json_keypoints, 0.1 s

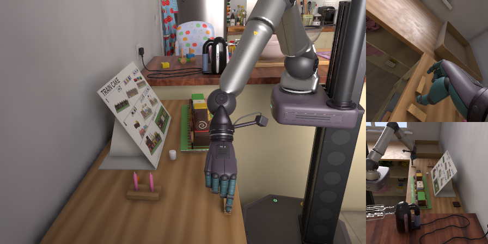R 264 553 37, 0 0 -100, -16 99 0, 48, tips 15 3 125, 15 89 125, 6 44 74, -10 40 66, -22 39 59. Base. Camera 203 1124 494, 26 -88 -40, -96 -27 -4
{"arm": {"points": [263.7, 552.6, 157.3, 269.3, 519.1, 37.2, 258.1, 586.6, 37.4], "thumb": [15.1, 3.2, 124.6], "index": [15.2, 89.3, 125.4], "middle": [5.8, 43.9, 74.2], "ring": [-9.7, 40.3, 66.0], "little": [-21.5, 39.2, 59.5]}, "base": [0.0, 0.0, 0.000]}

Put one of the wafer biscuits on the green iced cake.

{"arm": {"points": [264.2, 552.6, 140.2, 269.4, 521.6, 20.1, 259.0, 584.1, 20.3], "thumb": [15.1, 7.0, 124.6], "index": [15.2, 84.6, 125.3], "middle": [5.8, 43.9, 75.0], "ring": [-9.7, 40.4, 66.8], "little": [-21.3, 38.7, 60.1]}, "base": [-0.1, 0.2, 0.000]}
